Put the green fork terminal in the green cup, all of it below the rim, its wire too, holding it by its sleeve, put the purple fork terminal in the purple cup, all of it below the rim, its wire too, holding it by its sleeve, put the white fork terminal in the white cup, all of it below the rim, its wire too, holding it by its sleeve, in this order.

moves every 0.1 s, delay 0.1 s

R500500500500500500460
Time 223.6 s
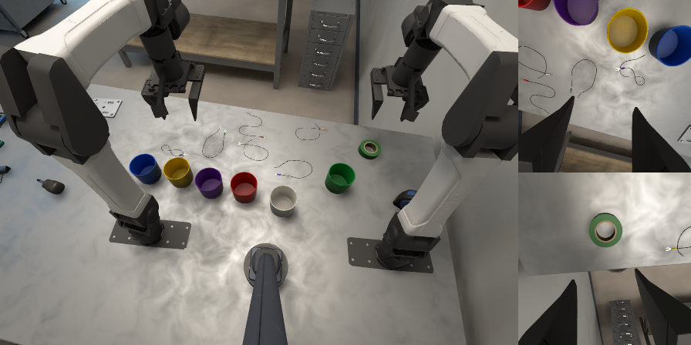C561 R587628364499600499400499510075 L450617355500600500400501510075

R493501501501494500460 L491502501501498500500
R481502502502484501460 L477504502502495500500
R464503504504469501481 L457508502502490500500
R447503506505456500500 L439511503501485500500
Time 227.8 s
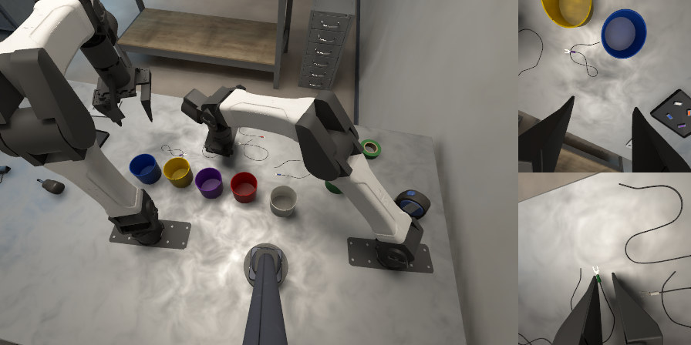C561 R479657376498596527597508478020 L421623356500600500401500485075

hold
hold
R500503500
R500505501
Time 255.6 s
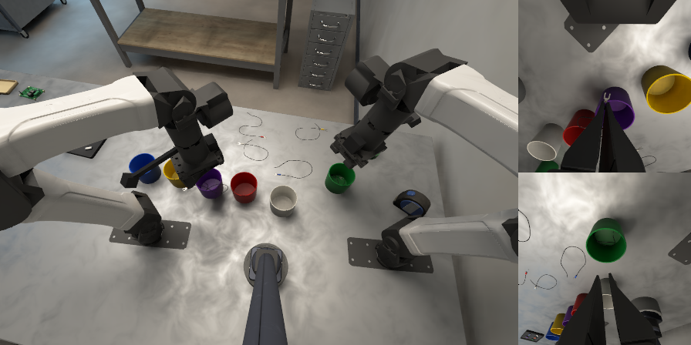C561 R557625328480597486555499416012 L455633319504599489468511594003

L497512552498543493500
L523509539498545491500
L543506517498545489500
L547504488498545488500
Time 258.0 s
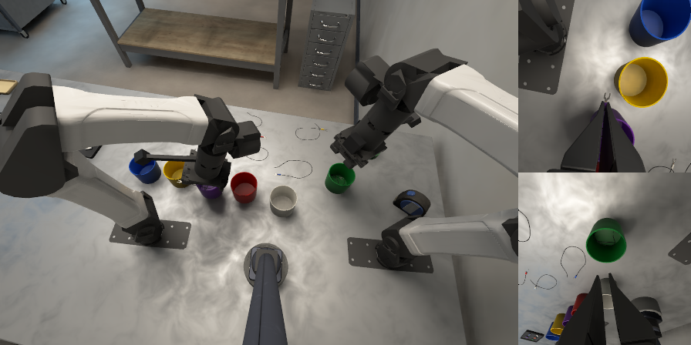C561 R557625328480597486555499416012 L453638320461592499500501600003

L532500497502490480500
L528501508503495469500
L522501515505495465500
L514502520505492466500
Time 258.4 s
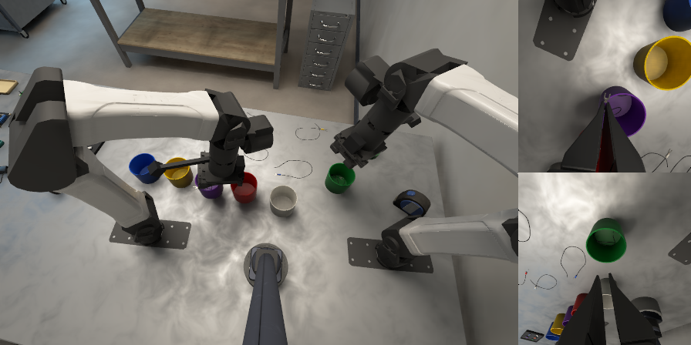C561 R557625328480597486555499416012 L463638320487599498487501599003

L507503520504490470500
L502502514502492481500
hold
hold
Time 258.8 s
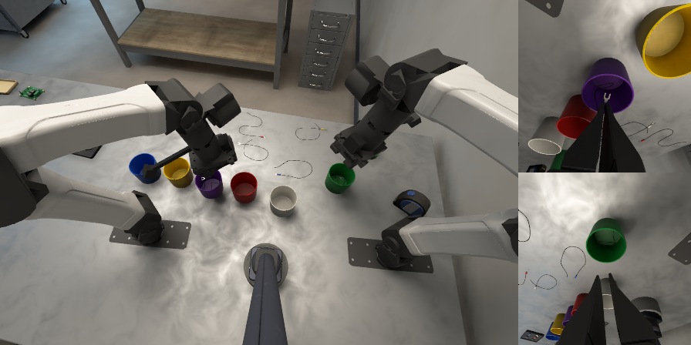C561 R557625328480597486555499416012 L466639326520598503476502597003

hold
L500504501
L500508501
L499515501
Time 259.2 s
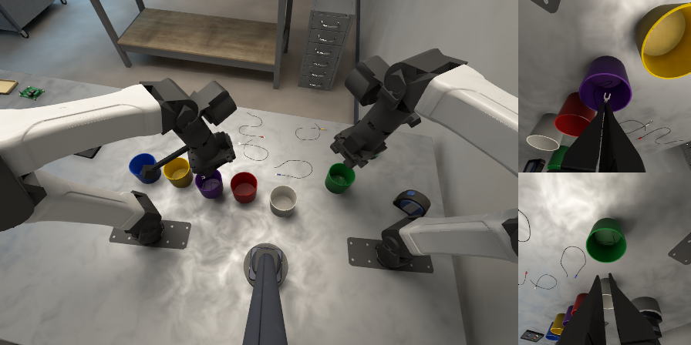C561 R557625328480597486555499416012 L466639327520598503476502597003

L497521500
L496524499
L496523498499501499510
L498515498
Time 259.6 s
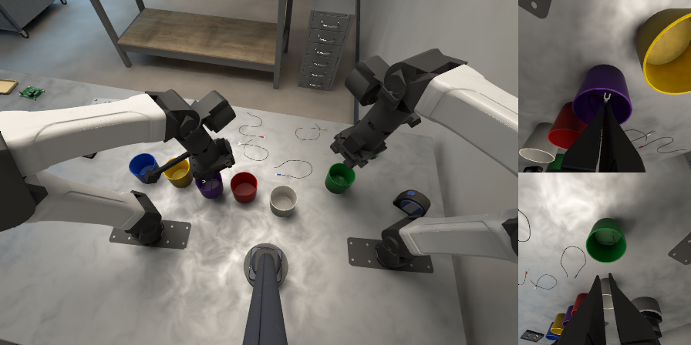C561 R557625328480597486555499416012 L465647327520598503476502597003

L499507499
hold
hold
hold
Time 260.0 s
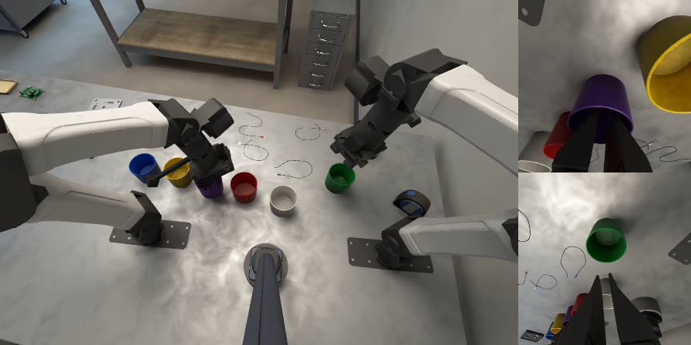C561 R557625328480597486555499416012 L464649326520598502476503597013

R502500500500502499500 L501499500
R505500503499510497500 L503492501
R510499507498521494500 L505482501
R517498512497536491500 L506472501
